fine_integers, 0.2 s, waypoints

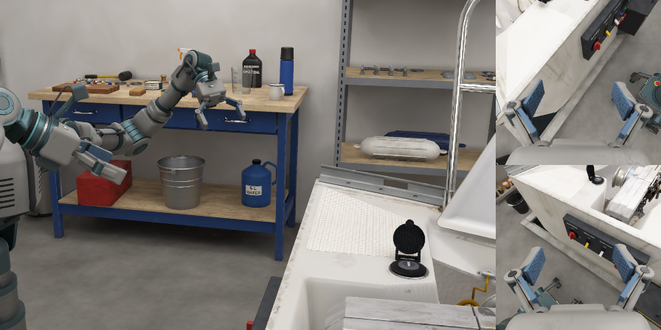R 419 -115 911, 62 58 -52, 67 -74 -3, 96. L 414 464 871, 57 -52 -64, -76 -64 -15, 96. Base. Camera 925 -975 1209, -28 92 -29, 95 30 1
41856,-11476,91083,-22996,-8558,-12674,9600,41370,46448,87116,23634,-12014,11982,9600,0,0,0

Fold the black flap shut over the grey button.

41820,-11512,91050,-22996,-8558,-12674,9600,41341,46411,87132,23634,-12014,11982,9600,0,0,0
